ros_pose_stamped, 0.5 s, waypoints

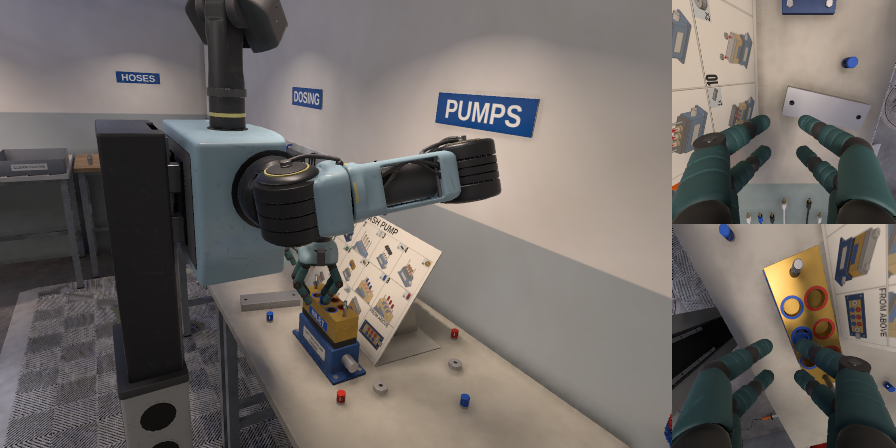R 231 -14 969, 0 0 -100, 94 -34 0, 22, tips 19 -19 131, 19 19 131, -19 19 131, -19 -19 131. L 311 256 935, 0 0 -100, -100 1 0, 27, tips 19 22 131, 19 -22 131, -19 -22 131, -19 21 131. Base. Camera -144 -723 1410, 48 82 -32, 87 -49 5
right_pose: {position: {x: 0.2311, y: -0.0139, z: 0.9693}, orientation: {x: -0.819, y: -0.574, z: 0.000, w: 0.000}}
right_gripper: {position: 0.0220}
right_thumb: {thumb_x: 0.0188, thumb_y: -0.0188, thumb_z: 0.1308}
right_index: {index_x: 0.0186, index_y: 0.0195, index_z: 0.1314}
right_middle: {middle_x: -0.0186, middle_y: 0.0187, middle_z: 0.1309}
right_ring: {ring_x: -0.0186, ring_y: -0.0188, ring_z: 0.1310}
left_pose: {position: {x: 0.3106, y: 0.2558, z: 0.9353}, orientation: {x: 0.703, y: -0.711, z: 0.000, w: 0.001}}
left_gripper: {position: 0.0270}
left_thumb: {thumb_x: 0.0187, thumb_y: 0.0217, thumb_z: 0.1307}
left_index: {index_x: 0.0186, index_y: -0.0215, index_z: 0.1308}
left_middle: {middle_x: -0.0186, middle_y: -0.0217, middle_z: 0.1310}
left_ring: {ring_x: -0.0186, ring_y: 0.0215, ring_z: 0.1311}
base: {forward: 0.0000, left: 0.0000, turn_left: 0.000}

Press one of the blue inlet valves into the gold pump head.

right_pose: {position: {x: 0.2340, y: -0.0149, z: 0.9548}, orientation: {x: -0.819, y: -0.573, z: 0.000, w: 0.001}}
right_gripper: {position: 0.0219}
right_thumb: {thumb_x: 0.0188, thumb_y: -0.0184, thumb_z: 0.1307}
right_index: {index_x: 0.0186, index_y: 0.0193, index_z: 0.1310}
right_middle: {middle_x: -0.0186, middle_y: 0.0183, middle_z: 0.1310}
right_ring: {ring_x: -0.0186, ring_y: -0.0182, ring_z: 0.1311}
left_pose: {position: {x: 0.3110, y: 0.2560, z: 0.9348}, orientation: {x: 0.708, y: -0.706, z: -0.002, w: 0.001}}
left_gripper: {position: 0.0274}
left_thumb: {thumb_x: 0.0187, thumb_y: 0.0219, thumb_z: 0.1308}
left_index: {index_x: 0.0186, index_y: -0.0219, index_z: 0.1309}
left_middle: {middle_x: -0.0186, middle_y: -0.0221, middle_z: 0.1311}
left_ring: {ring_x: -0.0186, ring_y: 0.0218, ring_z: 0.1312}
base: {forward: 0.0002, left: 0.0005, turn_left: -0.001}
